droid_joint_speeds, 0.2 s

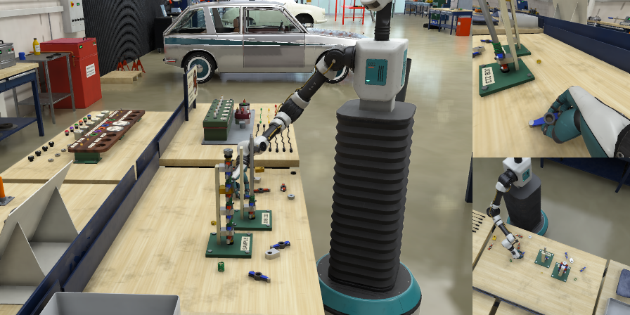R joints -6 39 77 59 -29 19, 420 -469 755, 25 43 -87, 87 -50 0, 11, tips 16 27 125, 15 62 125, 7 44 73, -10 40 64, -21 39 58. Torso joints 411. Base. Camera 2175 322 1587, -86 -40 -32, -42 91 -1

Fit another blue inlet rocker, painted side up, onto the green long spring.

[-0.03, 0.02, 0.05, -0.03, -0.01, 0.07, 1.00, -0.006, -0.026, 0.009, -0.008, 0.029, 0.011, 0.000, 0.001, -0.011, 0.000, 0.000, -0.012, -0.003, 0.000, -0.006, 0.000, 0.000, 0.000, 0.00]
